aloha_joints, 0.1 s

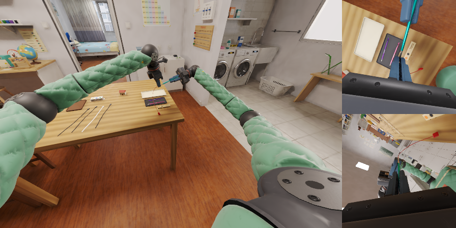R joints 54 50 -34 81 -37 86 66, 832 -356 192, -14 98 -12, -70 -18 -69, 5. L joints 89 6 -76 82 -104 85 -13, 827 -261 178, 25 -25 -93, -97 -6 -24, 3. Torso joints 475. Camera 143 -41 487, 72 -33 -61, -41 -91 0
[1.559, 0.099, -1.329, 1.440, -1.812, 1.485, -0.221, 0.03, 0.939, 0.872, -0.600, 1.409, -0.650, 1.507, 1.152, 0.05, 0.475]

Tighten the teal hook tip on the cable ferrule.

[1.559, 0.099, -1.329, 1.440, -1.814, 1.485, -0.220, 0.00, 0.936, 0.928, -0.660, 1.449, -0.575, 1.395, 1.505, 0.04, 0.475]
